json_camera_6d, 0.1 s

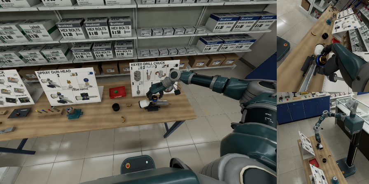R 120 42 674, 1 62 79, -100 4 -2, 55, tips 15 12 124, 23 81 125, 6 82 125, -10 40 66, -21 39 60. Base. Head -8 52. Camera 708, 0 -61 -79
{"arm": {"position": [0.120, 0.042, 0.674], "rotation": [0.050, 0.787, -0.615, -0.999, 0.044, -0.024], "gripper": 0.055, "thumb": [0.015, 0.012, 0.124], "index": [0.023, 0.081, 0.125], "middle": [0.006, 0.082, 0.125], "ring": [-0.010, 0.040, 0.066], "little": [-0.021, 0.039, 0.060]}, "base": [0.000, 0.000, 0.000], "head": [-0.140, 0.909]}

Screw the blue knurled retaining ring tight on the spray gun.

{"arm": {"position": [0.119, 0.042, 0.675], "rotation": [0.498, 0.682, -0.536, -0.867, 0.397, -0.300], "gripper": 0.055, "thumb": [0.015, 0.012, 0.124], "index": [0.023, 0.081, 0.125], "middle": [0.006, 0.082, 0.125], "ring": [-0.010, 0.040, 0.066], "little": [-0.021, 0.039, 0.060]}, "base": [0.000, 0.000, 0.000], "head": [-0.140, 0.909]}
